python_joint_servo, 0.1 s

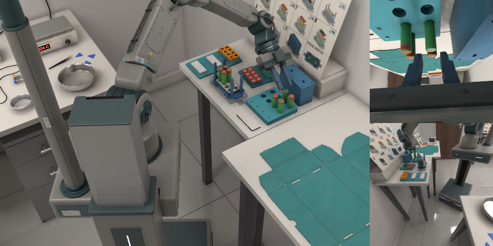R joints 18 59 -40 86 -12 56 -68, 353 -481 892, -61 -35 -71, 50 -87 0, 27. Torso joints 523. Base. Camera -835 -232 1899, 71 6 -70, 2 -100 -6
arm.servo_j([0.321, 1.027, -0.696, 1.494, -0.206, 0.977, -1.183])
arm.gripper.move(0.027)
torso.move(0.523)
base.move(0.000, 0.000, 0.000)

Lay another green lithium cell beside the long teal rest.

arm.servo_j([0.321, 1.039, -0.694, 1.494, -0.212, 0.966, -1.183])
